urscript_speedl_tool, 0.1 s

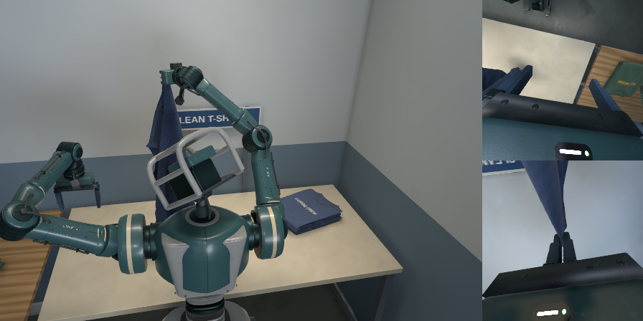R -265 366 1377, -55 18 81, -83 -1 -56, 5. L -532 754 1076, 0 100 0, -98 0 -19, 110. Base. Camera 2045, 2 46 89, 100 -3 0

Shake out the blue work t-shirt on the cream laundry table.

speedl(in_tool([0.038, 0.002, 0.009, 0.00, 0.00, 0.00]), a=5) # right
rq_move(246) # right
speedl(in_tool([0.000, 0.000, 0.000, 0.00, 0.00, 0.00]), a=5) # left
rq_move(0) # left
set_base([0.000, 0.000, 0.00])
